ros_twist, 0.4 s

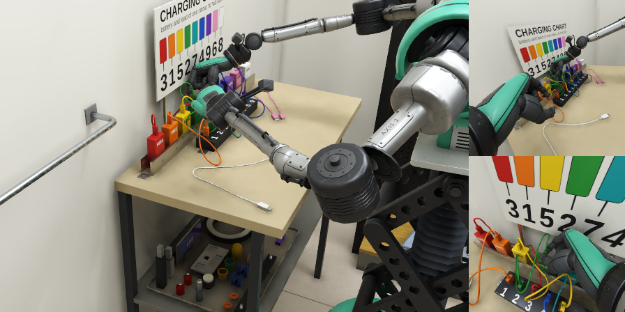R 671 -106 105, 3 55 -83, 99 8 9, 0, tips 21 47 120, 15 66 126, 7 45 63, -10 43 56, -22 42 51. L 500 102 175, 7 -60 -80, -77 48 -42, 14, tips 15 -26 124, 15 -68 125, 7 -43 74, -10 -40 66, -22 -39 59. Base. Camera 23 1179 744, 33 -80 -50, -92 -40 4

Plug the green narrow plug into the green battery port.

right_twist: {linear: {x: -0.004, y: 0.000, z: 0.007}, angular: {x: 0.00, y: 0.00, z: 0.00}}
right_gripper: {position: 0.000}
right_thumb: {thumb_x: -0.002, thumb_y: -0.013, thumb_z: 0.013}
right_index: {index_x: -0.004, index_y: 0.012, index_z: 0.013}
right_middle: {middle_x: 0.000, middle_y: 0.000, middle_z: 0.000}
right_ring: {ring_x: 0.000, ring_y: 0.000, ring_z: 0.000}
right_little: {little_x: 0.000, little_y: 0.000, little_z: 0.000}
left_twist: {linear: {x: 0.000, y: 0.000, z: 0.000}, angular: {x: 0.00, y: 0.00, z: 0.00}}
left_gripper: {position: 0.014}
left_thumb: {thumb_x: 0.000, thumb_y: 0.000, thumb_z: 0.000}
left_index: {index_x: 0.000, index_y: 0.000, index_z: 0.000}
left_middle: {middle_x: 0.000, middle_y: 0.000, middle_z: 0.000}
left_ring: {ring_x: 0.000, ring_y: 0.000, ring_z: 0.000}
left_little: {little_x: 0.000, little_y: 0.000, little_z: 0.000}
cmd_vel: {linear: {x: 0.000, y: 0.000}, angular: {z: 0.000}}
